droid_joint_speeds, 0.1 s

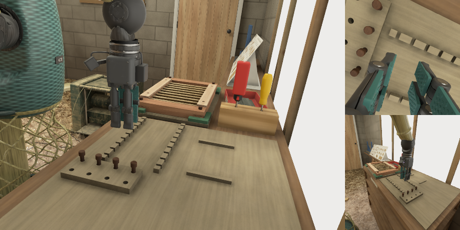R joints 161 21 -15 123 -23 -36 3, 566 -434 115, 0 2 -100, 9 100 2, 30. Torso joints 522. Base. Camera 693 -976 344, -3 93 -36, 100 6 7

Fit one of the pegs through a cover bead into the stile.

[-0.08, 0.12, -0.28, -0.16, 0.00, 0.02, -0.02, 0.74, -0.001, 0.000, 0.000, 0.00]
